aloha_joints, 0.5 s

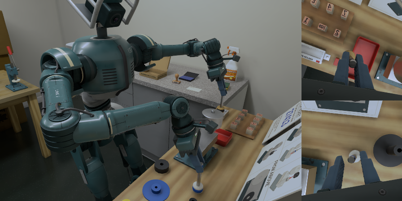R joints 82 32 -86 97 -115 73 48, 548 -81 112, 40 15 -91, 34 -94 0, 30. L joints 85 67 -72 120 -105 92 59, 462 299 206, 39 7 -92, 16 -99 -1, 11. Torso joints 440. Base. Camera 738 -570 573, -56 71 -43, 78 62 1
[1.483, 1.167, -1.252, 2.087, -1.840, 1.600, 1.037, 0.10, 1.428, 0.557, -1.494, 1.701, -2.009, 1.283, 0.836, 0.27, 0.440, 0.000, 0.000, 0.000]

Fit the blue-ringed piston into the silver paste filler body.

[1.484, 1.167, -1.252, 2.087, -1.839, 1.600, 1.037, 0.00, 1.409, 0.537, -1.504, 1.665, -2.026, 1.263, 0.830, 0.00, 0.440, 0.000, 0.000, 0.000]
